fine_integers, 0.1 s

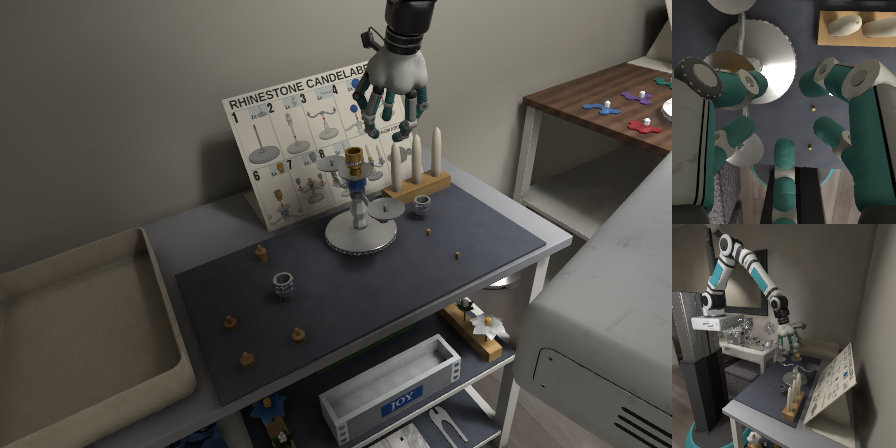R 620 -162 1082, 26 1 -97, -90 -37 -24, 50, tips 0 -33 146, 31 -11 146, 19 27 147, -19 27 147, -31 -11 146. Base. Camera 85 414 1437, 63 -50 -59, -68 -73 -10
61998,-16236,108238,-24617,16649,-3217,4952,0,-3279,14645,3073,-1103,14616,1916,2657,14661,-1869,2687,14668,-3066,-1063,14618,0,0,0

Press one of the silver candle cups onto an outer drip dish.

61027,-18510,106171,-25068,14906,-4136,5007,0,-3254,14694,3094,-1133,14618,1926,2678,14657,-1909,2715,14684,-3086,-1057,14614,-7,-12,-1
